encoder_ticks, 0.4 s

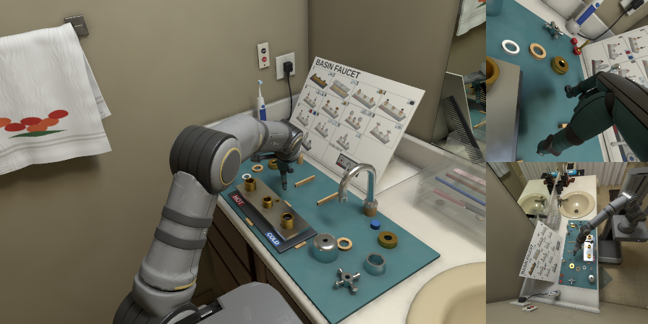R joints 68 31 10 88 19 29 -38, 375 -445 53, 0 0 -100, 80 -60 0, 51, tips 13 -5 104, 13 81 106, 5 37 62. Torso joints 451. Base. Camera -302 -14 630, 77 -35 -54, -47 -87 -11
2823,2399,2165,3051,2264,2372,1614,51,13,-5,104,13,81,106,5,37,62,451,0,0,2048

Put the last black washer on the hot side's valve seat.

2698,2579,2054,2756,2195,2448,1810,25,14,15,91,14,63,91,5,37,62,451,0,0,2048
